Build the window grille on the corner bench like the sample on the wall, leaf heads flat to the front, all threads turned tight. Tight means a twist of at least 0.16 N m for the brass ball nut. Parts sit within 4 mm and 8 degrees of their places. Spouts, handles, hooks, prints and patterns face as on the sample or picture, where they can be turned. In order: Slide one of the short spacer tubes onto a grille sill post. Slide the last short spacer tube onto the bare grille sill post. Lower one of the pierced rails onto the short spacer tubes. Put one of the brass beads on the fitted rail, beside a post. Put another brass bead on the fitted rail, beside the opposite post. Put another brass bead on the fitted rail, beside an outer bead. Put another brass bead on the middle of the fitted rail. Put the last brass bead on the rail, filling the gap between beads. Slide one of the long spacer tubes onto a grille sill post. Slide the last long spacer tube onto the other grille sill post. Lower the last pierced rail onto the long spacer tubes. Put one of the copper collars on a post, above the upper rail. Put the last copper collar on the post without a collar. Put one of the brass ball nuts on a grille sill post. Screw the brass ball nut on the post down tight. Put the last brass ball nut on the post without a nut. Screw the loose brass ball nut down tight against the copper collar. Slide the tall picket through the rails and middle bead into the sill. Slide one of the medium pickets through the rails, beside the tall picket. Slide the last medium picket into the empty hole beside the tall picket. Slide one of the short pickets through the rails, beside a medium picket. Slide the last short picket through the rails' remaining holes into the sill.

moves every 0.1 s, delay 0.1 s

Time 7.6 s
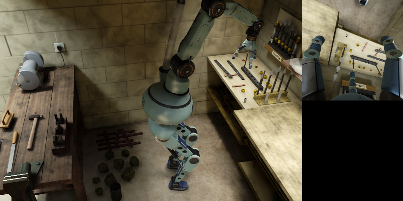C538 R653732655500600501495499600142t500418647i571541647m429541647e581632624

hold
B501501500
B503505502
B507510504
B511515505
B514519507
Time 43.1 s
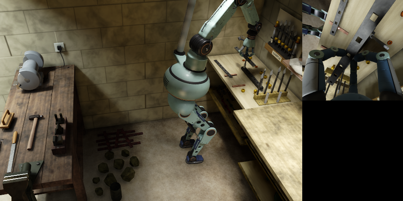C538 R686767737492600500597508523018t500474635i508508629m491508629e636646705

R537481473498502507500t500518485i502491499m499490498
R534496477498502506500
R528507481498501505500
R517512488499501503500i503491500m498490499
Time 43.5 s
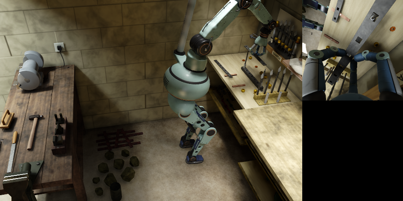C538 R700764727482598497596518521018t500474635i508508629m491508629e644652702

R508510495
R502505498
hold
R500499500
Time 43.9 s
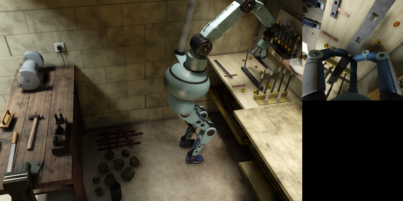C538 R702768725482598497596519520018t500474635i508508630m491508630e647655702

hold
R500499501500500501500
R500500501500500502500
R500502500499500503500
R499504500499500504500
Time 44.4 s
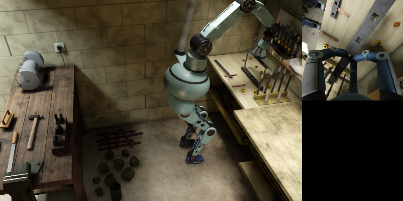C538 R702768725480598497596520520018t500474635i508508630m491508630e648656703

R499505500500499504500
R500506500
R500506500500500501500
R500505500
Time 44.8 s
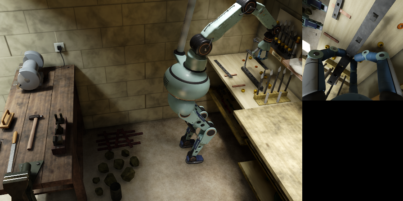C538 R701771725475597497595525520018t500474635i508508630m491508630e651659703

R500503500
R500501500
hold
hold
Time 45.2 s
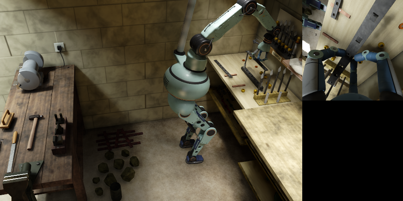C538 R701773725475597497595525520018t500474635i508508630m491508630e651660703

hold
R500501500
R500504500
R499507500500500501500
R499510500
